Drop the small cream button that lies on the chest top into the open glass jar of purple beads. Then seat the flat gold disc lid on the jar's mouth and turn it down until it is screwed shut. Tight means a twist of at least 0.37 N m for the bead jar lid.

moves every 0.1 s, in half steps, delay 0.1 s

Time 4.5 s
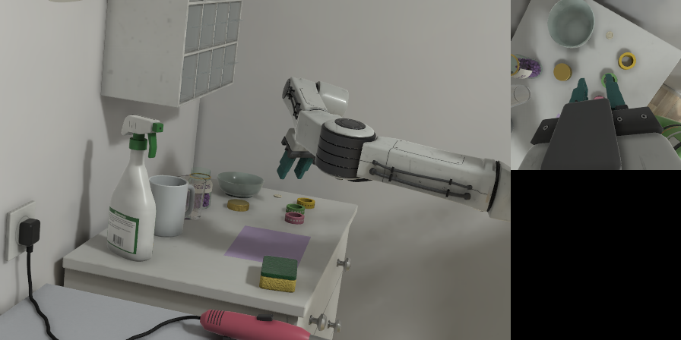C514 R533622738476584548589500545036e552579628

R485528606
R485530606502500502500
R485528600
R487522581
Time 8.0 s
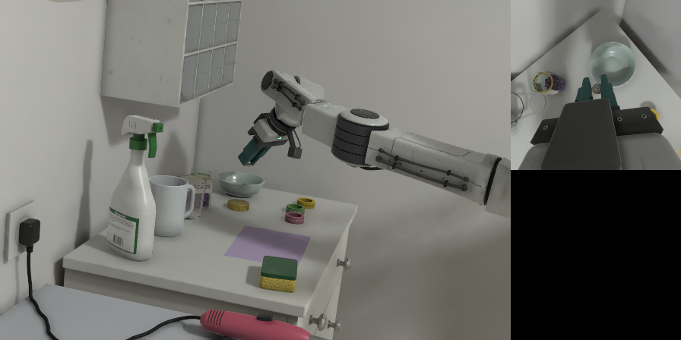C514 R504617743449577539560500580020e558575642

R416484439505458510500
R417498445505458510500
R421510451503462510500
R436516461501470508500
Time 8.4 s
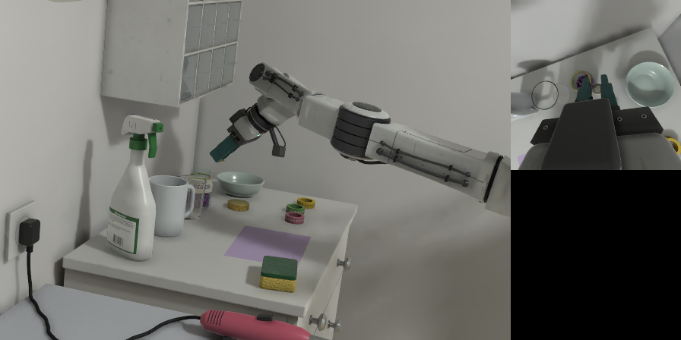C514 R487616732435572524534500594020e559573642

R453514470501478506500
R477508484500488504500
R491502493
hold
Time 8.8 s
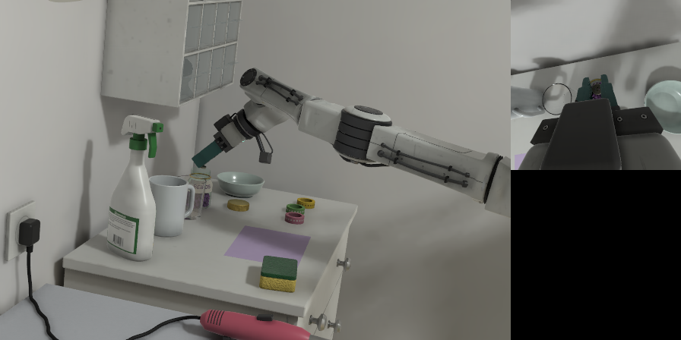C514 R480618728431570517525501597020e560575645

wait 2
R502500502502500500540
R500500502502500500540
R500500500500500500540
R500498500500500500540
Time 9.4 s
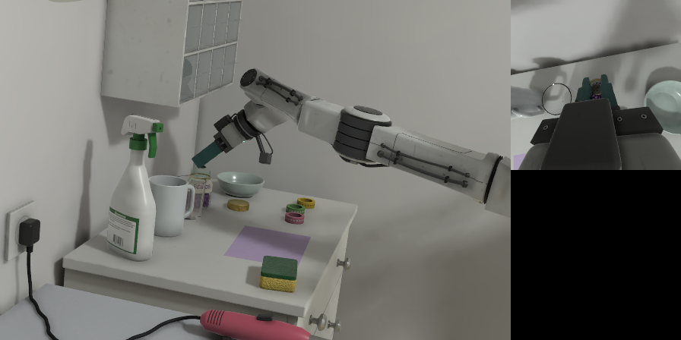C514 R480618728431570518524500597020e560575644

R502498500500500500540
R500498500500500500540
R500500500500500500539
hold
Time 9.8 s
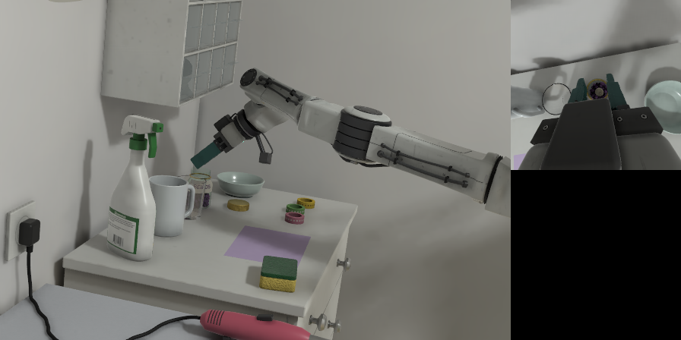C514 R480618728431570517524500597048e560575644

hold
hold
hold
hold
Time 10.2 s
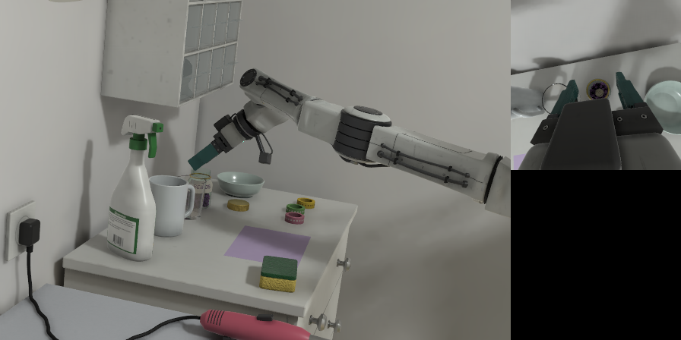C514 R480618728431570518524500597074e560575644

hold
hold
hold
hold
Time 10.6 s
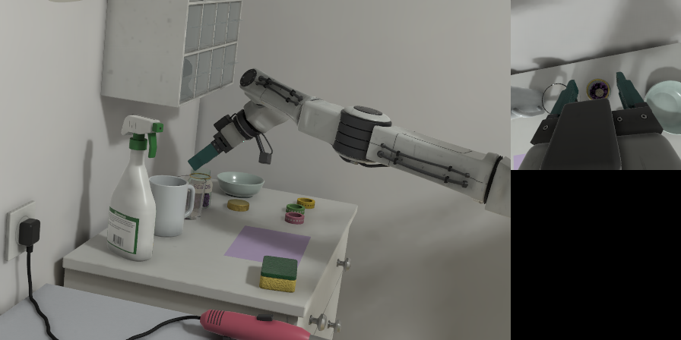C514 R480618728431570517524500597074e560575644

hold
R498518500
R498540500
R496556500
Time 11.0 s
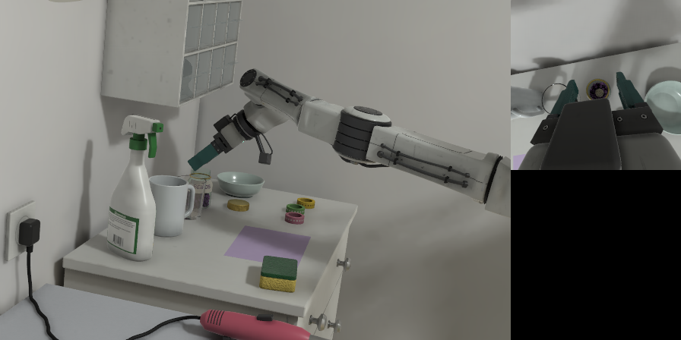C514 R480620728431570518524500597074e560577645

R496556498
R498548498
R498538498500500500460e501514506
R498528500500500500460
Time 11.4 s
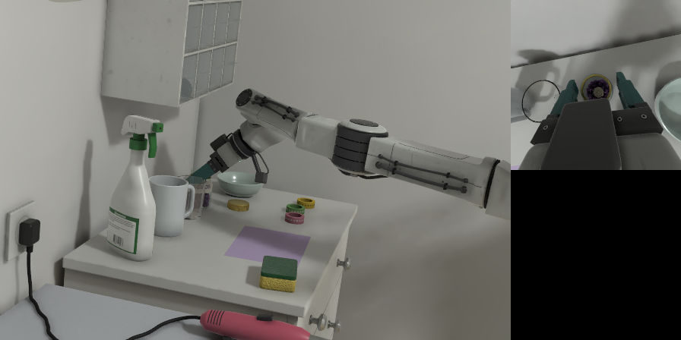C514 R479631727431570517524500597074e560582645

R498520500500500500460
hold
R500502500500500500460
R500498500500500500460
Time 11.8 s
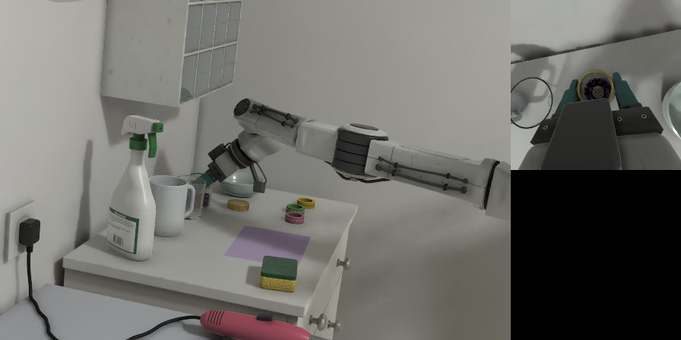C514 R479635727431570517524500597060e560583646

R500498500500500500490
R502498500500500500490
R502498500500500500490
hold
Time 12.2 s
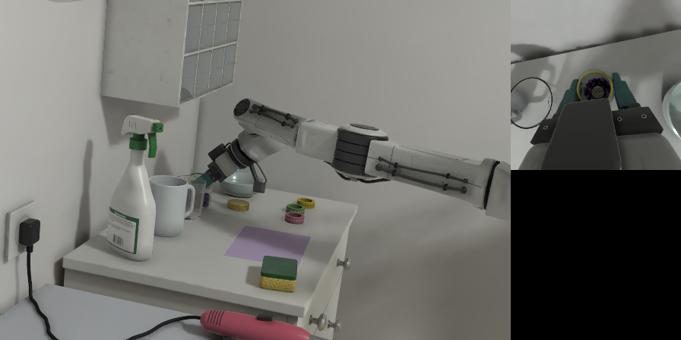C514 R479635727431571517524500597059e560583646

hold
hold
hold
hold
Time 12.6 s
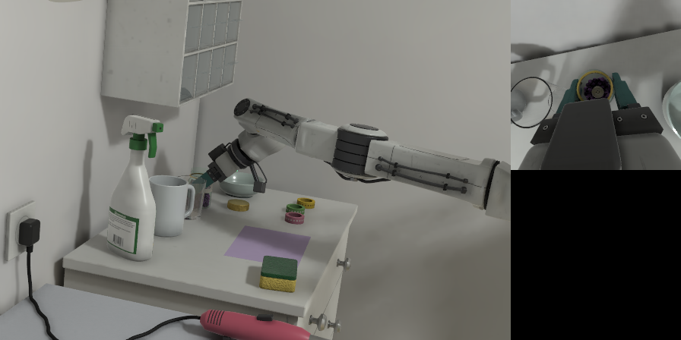C514 R479635727431571517524500597059e560583646

hold
hold
hold
hold
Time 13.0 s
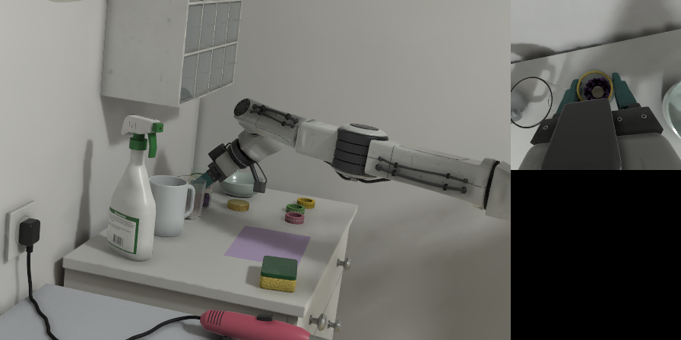C514 R479635727431571517524500597060e560583646

R510474497500502500500
R524456494500504500500
R549460484500506500500
R572482478500508500500
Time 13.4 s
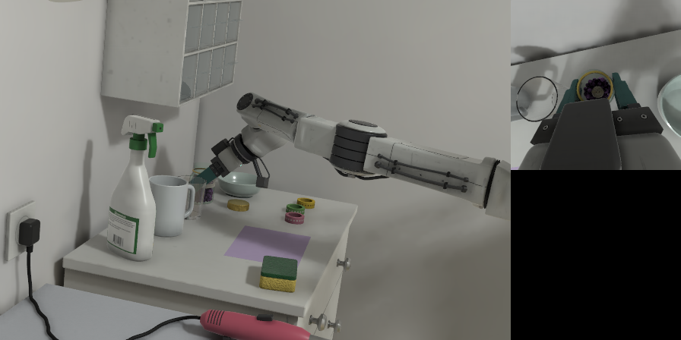C514 R482629727431570519526500596060e556578639

R588492470500510500500e469466426
R594494468500512498500e476468430
R598496467498514498500e482470437
R598500467498512498500e489470447
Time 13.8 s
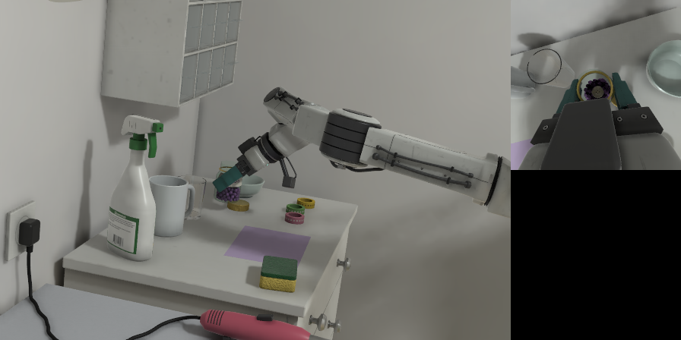C514 R501628720433570524534500594059e551572624

R596498470500512498500
R594500468500512498500
R592502470500514500500
R592502472500514500500e497482470
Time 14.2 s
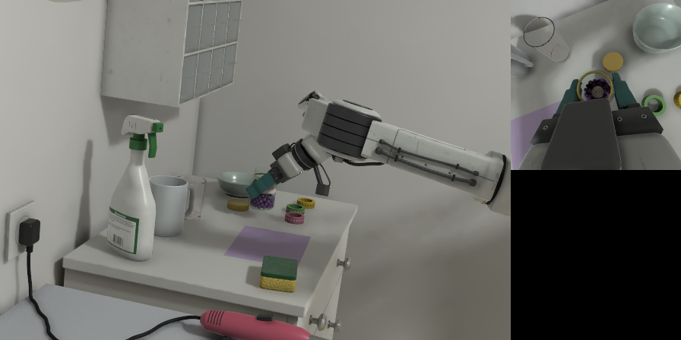C514 R520628713436570530542500591059e549568615

R590504470500514500500e500480476
R588504470500514498500e500484480
R578512473500512498500e499496484
R566520478500508500500e500502498
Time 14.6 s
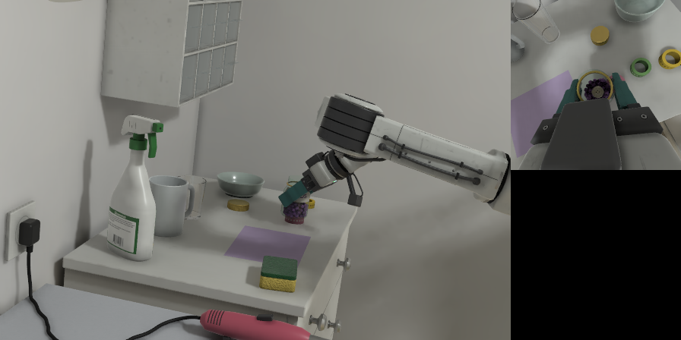C514 R539629707439570537551500586059e549564610

R543528488500506500500
R518528496500504500514
R502522500
hold
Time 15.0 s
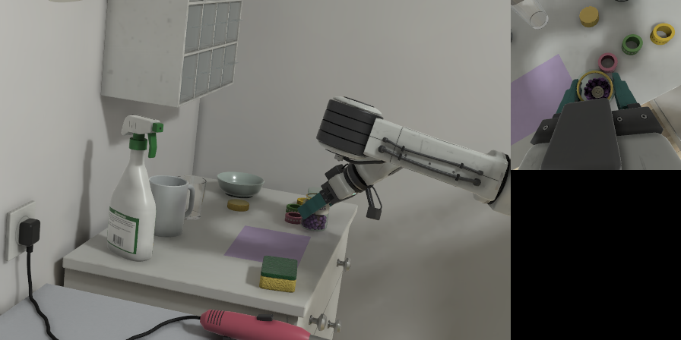C514 R546634705440570539555500584059e549567610

hold
hold
hold
hold
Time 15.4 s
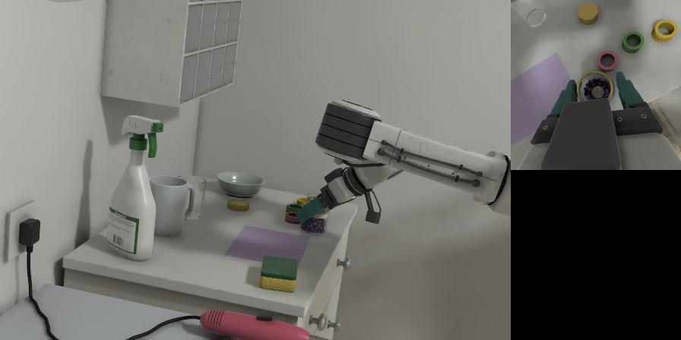C514 R546635705440570539555500584073e549568610

hold
hold
hold
hold
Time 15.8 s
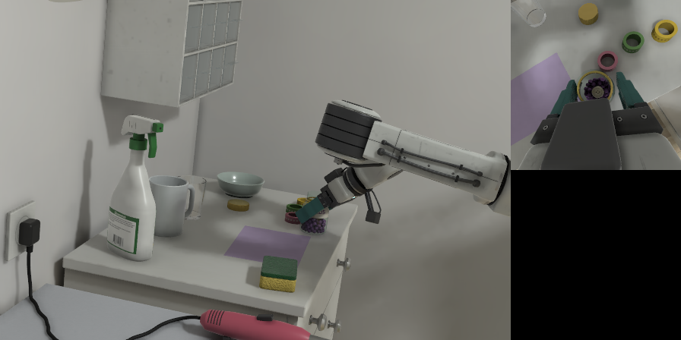C514 R546635705440570539555500584073e549568610

R506476497
R509450493e508466495
R511426493498500498500e509452487
R506422495498500496494e511452485
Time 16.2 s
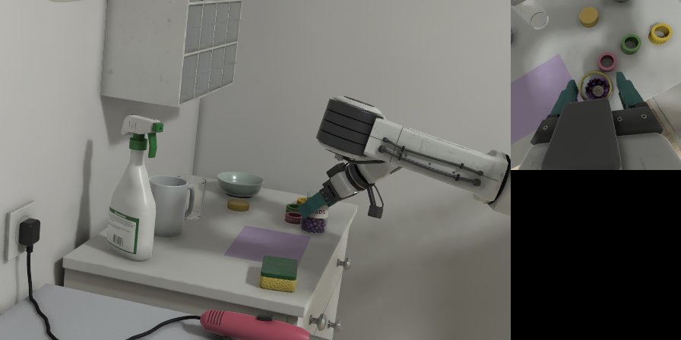C514 R547628704441570539555500584073e550562609

R477446514493504489500e505476492
R445480535486508479500e498508504
R426506549482510473500e494534525
R422516551482510473500e496542543
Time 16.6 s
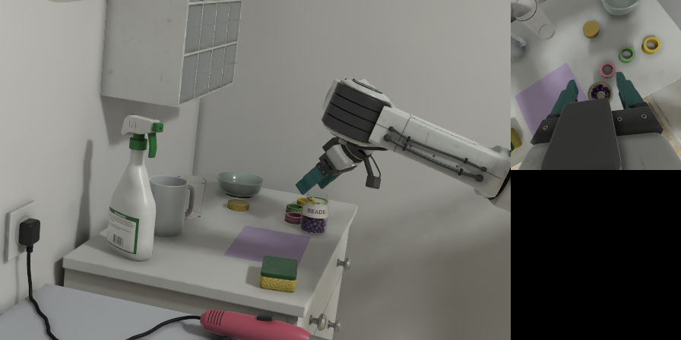C514 R540619708450579535558500582068e550561610

R422522551482510475500e501542556
R422524549484510477500e506542568
R426530547486508483500
R430536544491504489500
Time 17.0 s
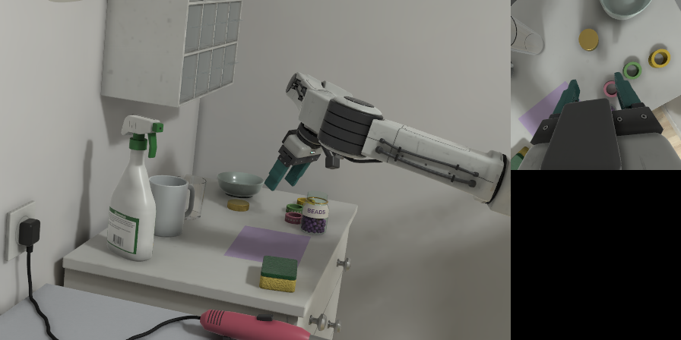C514 R524624719468591527563500578067e551570623

R438542544493504493500
R441540539495502494500
R451534532496502498500
R462526523496500500500
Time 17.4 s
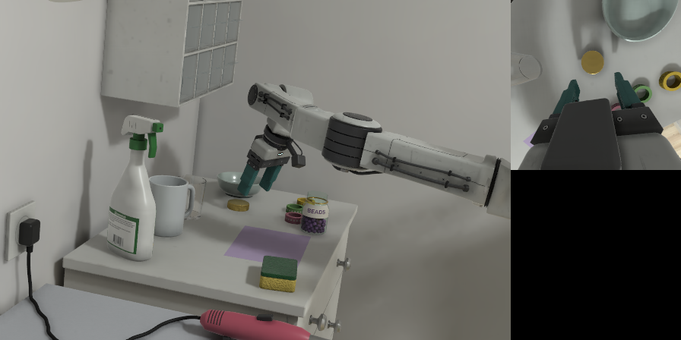C514 R511632728475594523565499576067e556579639

R481514514498500500500
hold
R498498500
hold
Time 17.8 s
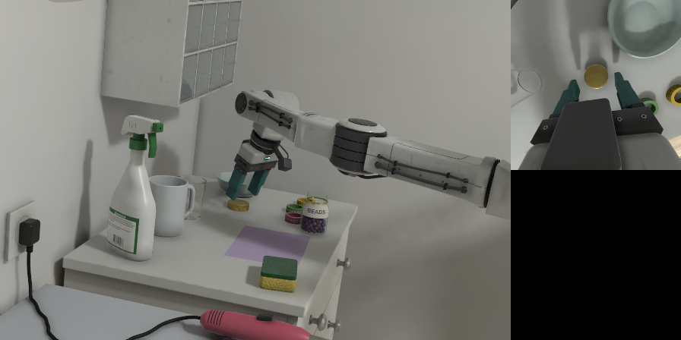C514 R508635730475594522565500576067e559580643

hold
hold
hold
hold
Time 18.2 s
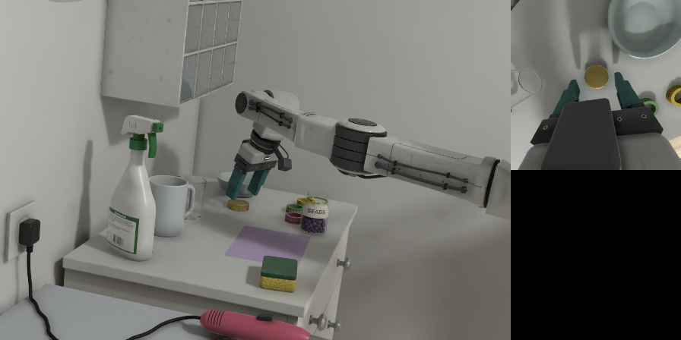C514 R508635730475594522565500576067e559580643

hold
hold
hold
hold
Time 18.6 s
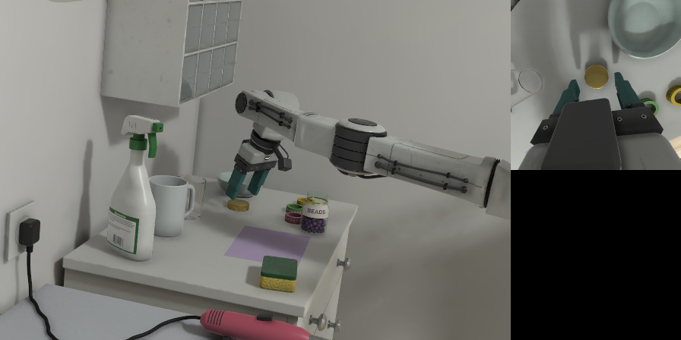C514 R508635730475594522565500576067e559580643

hold
hold
R493516507
R487532513500500500460
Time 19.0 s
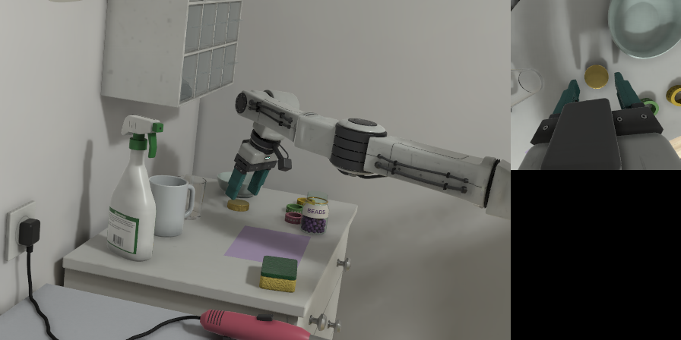C514 R508635730475594522565500576067e559581644

R491538511500500500460
R496526504500500500460
R498514500500500500460
R500504500500500500460
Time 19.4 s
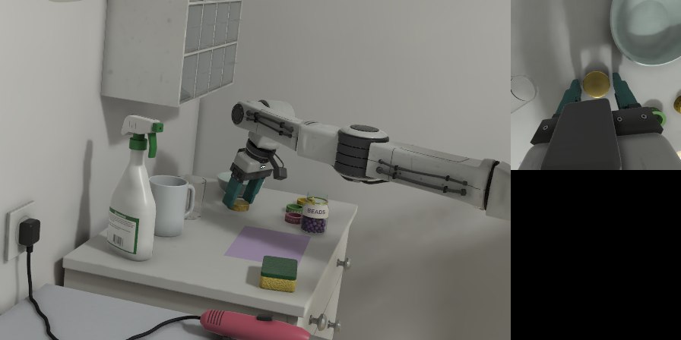C514 R506642732475594522565500576051e561585648

R500500498500500502490
R500500498500500502490
R500500500500500500490
hold
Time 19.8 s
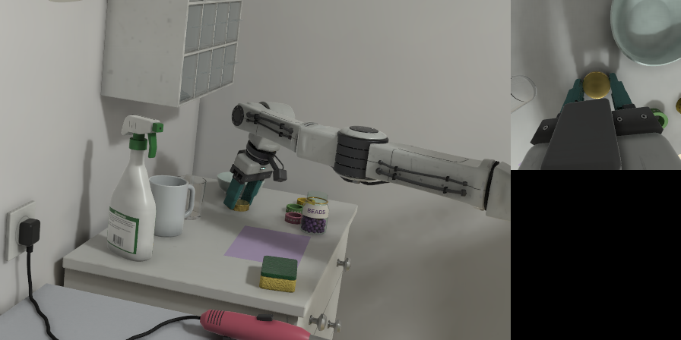C514 R506642732474594522565500576050e561585647

hold
hold
hold
hold
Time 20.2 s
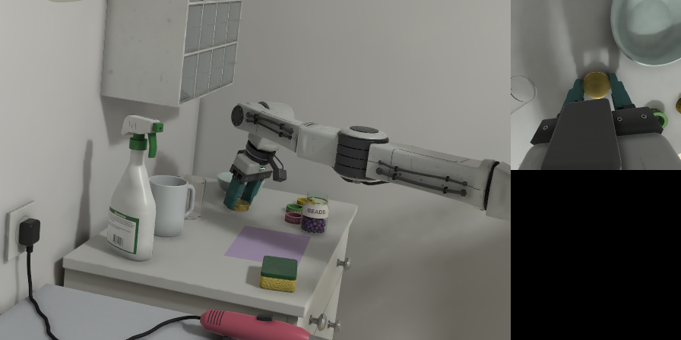C514 R506642732475594522565500576050e561585647

R511480491500488500500
R525458482500474500500
R541438468500458500500e478446458
R557434459500446500500e482434455
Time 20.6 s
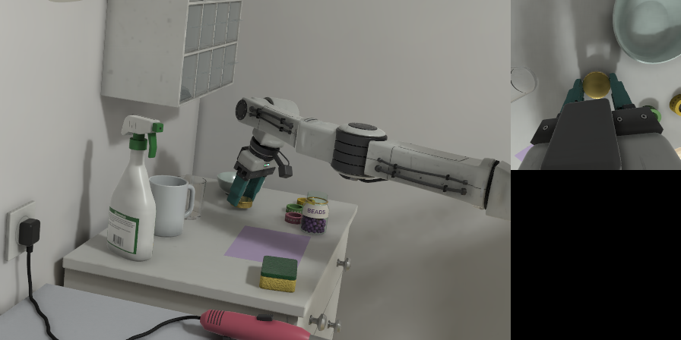C514 R509636730472594519555500583050e558579642

R566436452500440500500e489432461
R570444450500440498500
R570456452498442498500
R570464454498444498500
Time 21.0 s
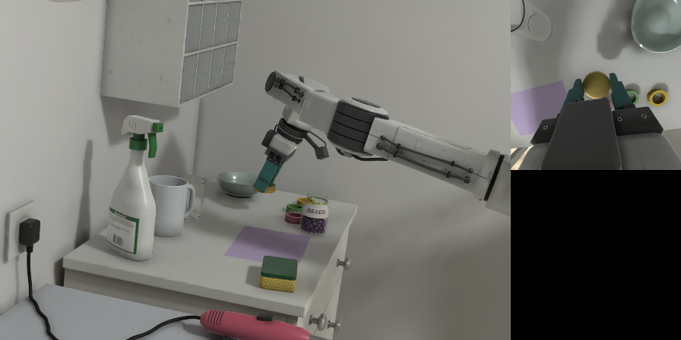C514 R523624720466594506516500599050e556567634

R570470454500444498500
R570472454500446498500
R570474454500446498500e503470492
R568474456498448500500e505470494
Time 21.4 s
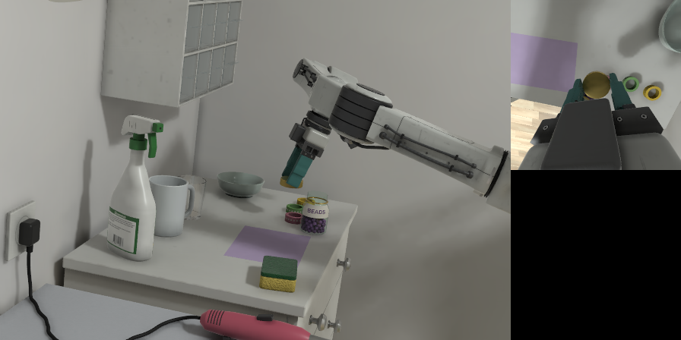C514 R537618710467594493477500597050e556561631

R557478463498456500500e506476495
R544484472500466498500
R525490484500480498500
R510494495
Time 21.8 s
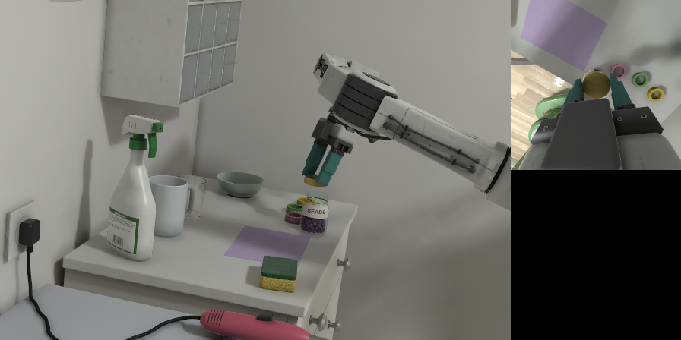C514 R548614703471594484450500587050e557557630

hold
hold
R500500500
hold
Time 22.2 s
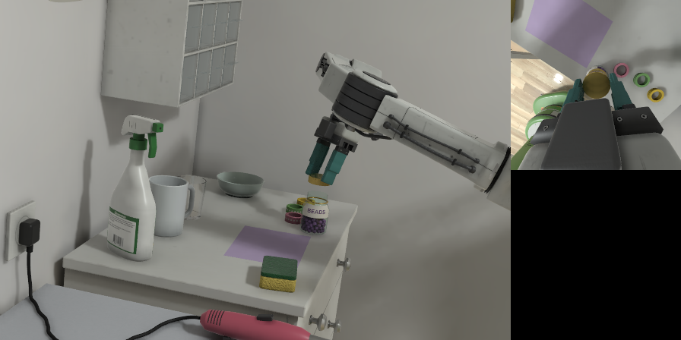C514 R548614702471594483449500586050e557557630

hold
R500502500
hold
hold
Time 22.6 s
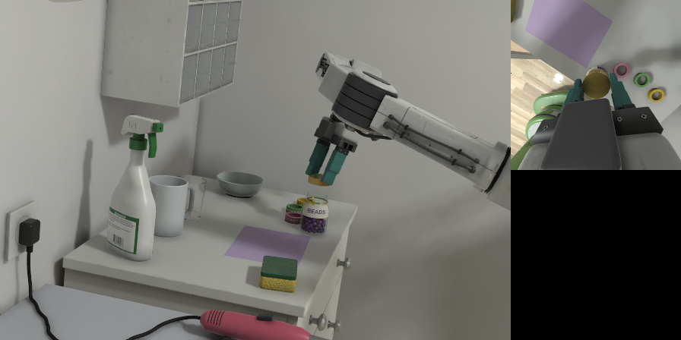C514 R548614702471594483449500586050e557557630

hold
hold
hold
hold
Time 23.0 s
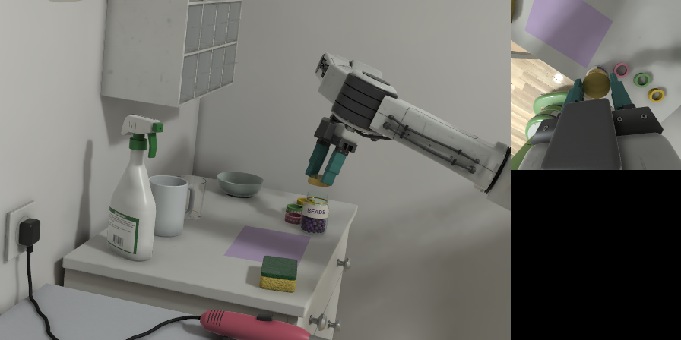C514 R548614702471594483449500586050e557557630

hold
hold
hold
R500508500
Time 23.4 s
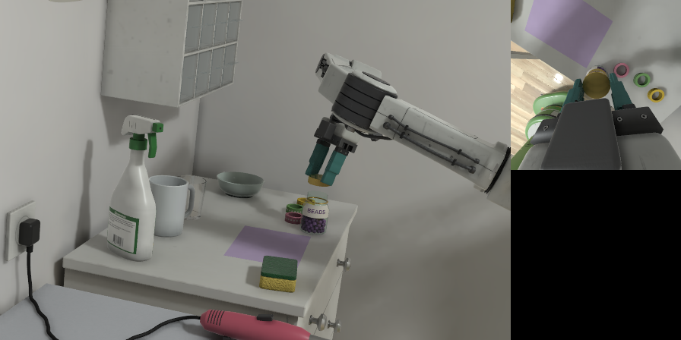C514 R548614702471594483449500586050e557557630

R500518498
R500526498
R500524498
R500522500
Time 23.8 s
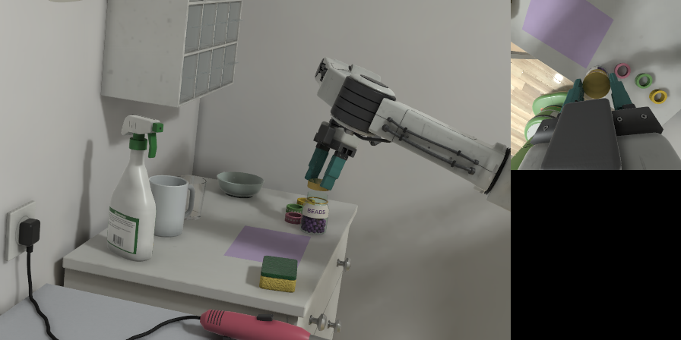C514 R548618702471594483449500586050e556560630

R500518500
R502520502
R502520500
R500514500
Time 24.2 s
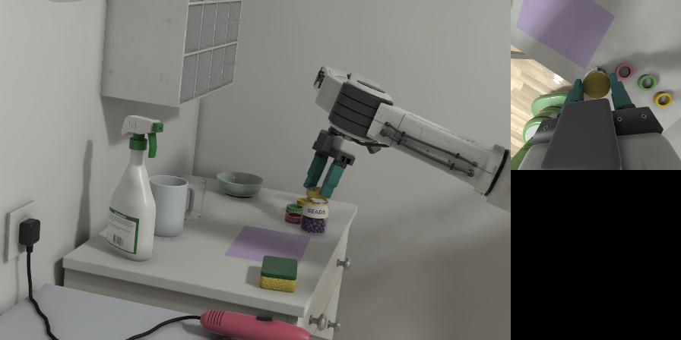C514 R548622702471594483449500586050e555562630

hold
hold
hold
hold
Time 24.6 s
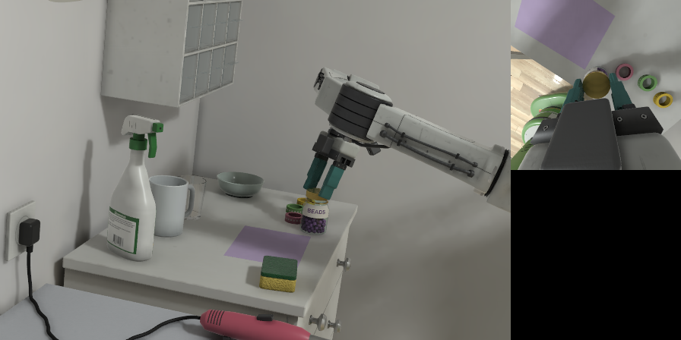C514 R548622702471594483449500586050e555562630

hold
hold
hold
hold
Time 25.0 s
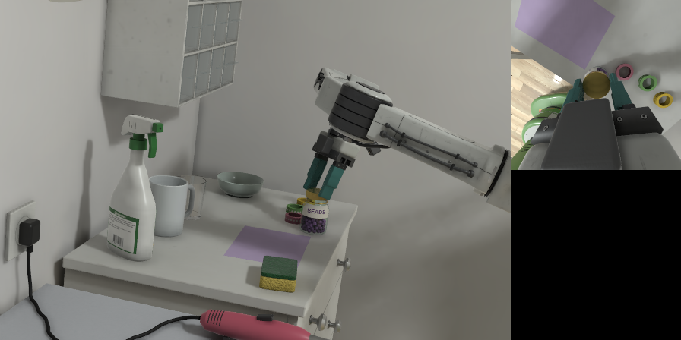C514 R548622702471594483449500586050e555562630

R498514500500524498500
R496516500500550498500e490500473
R494516503500576500500e486498457
R496516504500590500500e484502449
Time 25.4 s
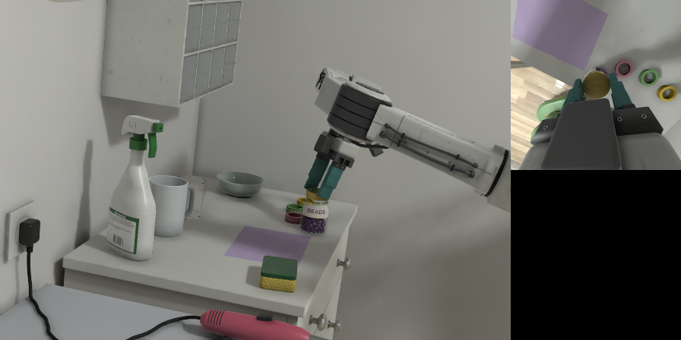C514 R548622702468594490470500595050e554561626

R496516504500598500500e481512441
R498516504500600498500e478522436
R498516504500602498500e481528439
R500516504500600500500e483532443
